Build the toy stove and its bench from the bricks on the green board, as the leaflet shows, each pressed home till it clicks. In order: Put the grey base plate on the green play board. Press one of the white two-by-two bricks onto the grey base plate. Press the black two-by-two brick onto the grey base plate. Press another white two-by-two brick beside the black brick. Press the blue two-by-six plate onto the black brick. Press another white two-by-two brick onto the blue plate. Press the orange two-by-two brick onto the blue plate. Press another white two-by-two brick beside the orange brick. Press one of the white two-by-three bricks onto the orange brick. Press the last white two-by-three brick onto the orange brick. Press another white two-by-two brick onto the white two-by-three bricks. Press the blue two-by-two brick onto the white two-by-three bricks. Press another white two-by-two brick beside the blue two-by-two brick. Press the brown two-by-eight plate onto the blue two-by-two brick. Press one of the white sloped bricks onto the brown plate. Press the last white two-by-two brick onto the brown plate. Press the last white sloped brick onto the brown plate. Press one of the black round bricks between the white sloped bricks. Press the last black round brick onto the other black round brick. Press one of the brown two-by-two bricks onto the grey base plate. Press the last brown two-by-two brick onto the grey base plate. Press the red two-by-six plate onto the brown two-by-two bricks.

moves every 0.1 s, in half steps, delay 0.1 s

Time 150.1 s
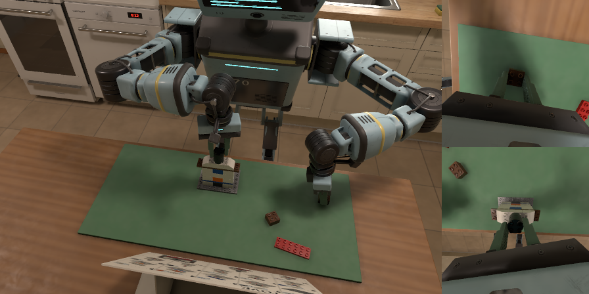C546 R496674405500600500401500488037e425631433 L576705390524597494474500403031e636641419

R500498500 L444480529500532500500
R500486500 L421482539500544500500
R502472498500498500500 L404486547500556500500
R507472485498494500500 L398488550500562500500e422488461
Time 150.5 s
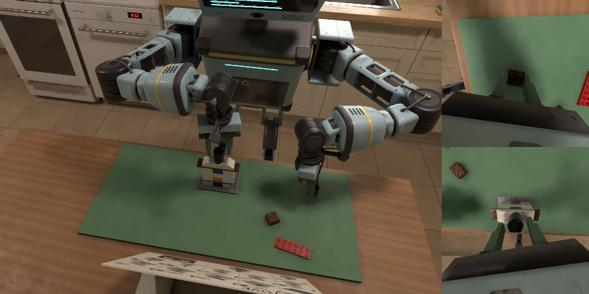C546 R496672405500600500401500488047e425630433 L565701396522597488452500412031e629640415

R515484468496484498500 L398490552500566500500e418488465
R531510441490466497500 L398492550502568502500e415492470
R544532414484452496500 L396494548502568502500
R553544401479442492500e548530477 L396498548500566500500
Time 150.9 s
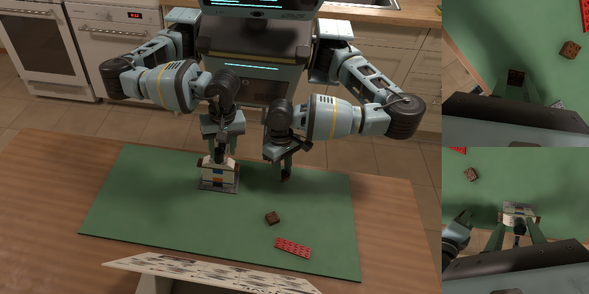C546 R500669397502600496403500474047e430629431 L543699407514597479416500446031e611637407

R555540397477438488500e545528482 L391496542500564502500
R548542409481444490500e545530484 L393502534500560502500
R541536424485454489500e541528486 L396506524500554502500
R531524445489470491500 L418508506500540500500
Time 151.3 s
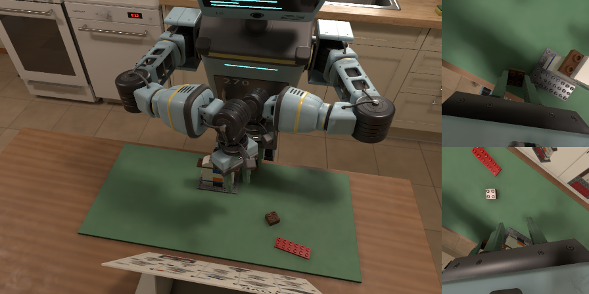C546 R511679376512598486423500436047e440636427 L520699417502597475400500492031e590637403

R521518466493482495500 L445512493500526500500
R510506483 L468510485500514502500
R503502494 L482510484
L491506489
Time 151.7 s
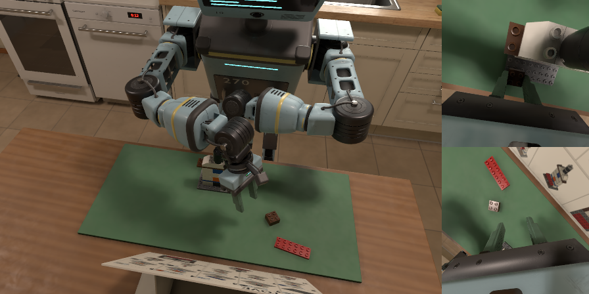C546 R516682368519597483434500425047e445639425 L507700417496597475401500513031e580638403

R500502500500500500500 L498502496500500500500
hold
R500500500
hold
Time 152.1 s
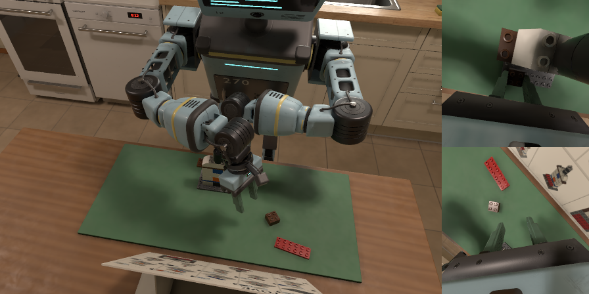C546 R516682368519597483434500424047e445639425 L505701415496597475401499515031e580639403

L500502502
L498506502
L498508500
L500508500
L500508500
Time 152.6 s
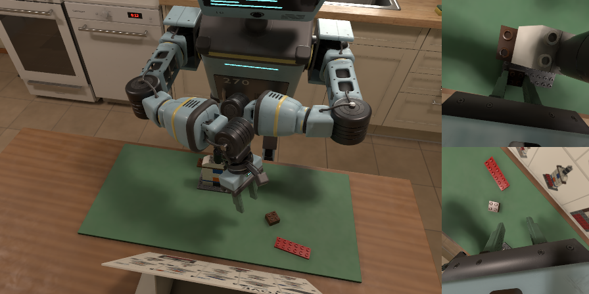C546 R516682368519597483434500425047e445639425 L505702415496597475401499515031e579639403

L500508500
L500512500
L500518500
L500526500
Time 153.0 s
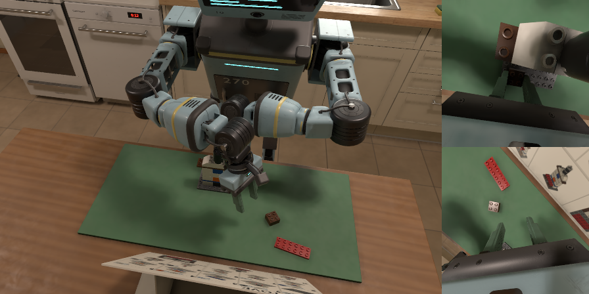C546 R516682368519597483434500425047e445639425 L505704415496597475401499514031e579640403

L500526500
L500516500
L502506500
L502502500
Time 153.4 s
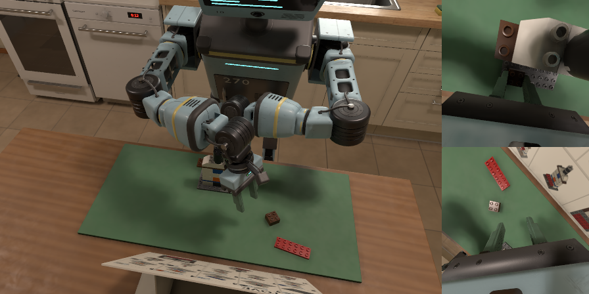C546 R516682368519597483434500425047e445639425 L505704415495596474401499514031e579640403

hold
hold
hold
L500502500502500500516
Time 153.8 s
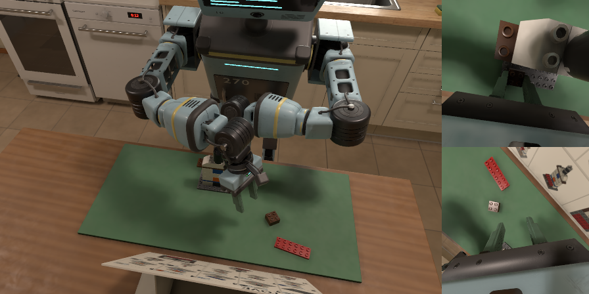C546 R516682368519597483434500425047e445639425 L505704415495597475401499515031e579640403

hold
hold
hold
L500498502
L507484507
